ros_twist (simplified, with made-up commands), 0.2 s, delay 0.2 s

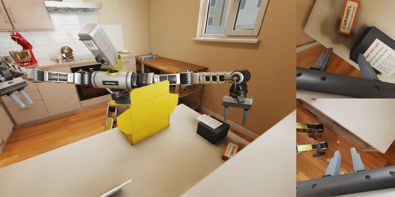R 469 -274 1014, 3 47 -88, 100 -5 1, 26. L 334 725 910, 15 8 -99, -47 -87 -14, 62. Base. Camera 922 416 1309, -87 -17 -45, -17 98 -3

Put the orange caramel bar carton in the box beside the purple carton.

right_twist: {linear: {x: 0.002, y: 0.003, z: 0.000}, angular: {x: 0.00, y: 0.00, z: 0.00}}
right_gripper: {position: 0.026}
left_twist: {linear: {x: -0.003, y: 0.005, z: 0.000}, angular: {x: 0.00, y: 0.00, z: 0.00}}
left_gripper: {position: 0.062}
cmd_vel: {linear: {x: 0.003, y: 0.000}, angular: {z: -0.05}}
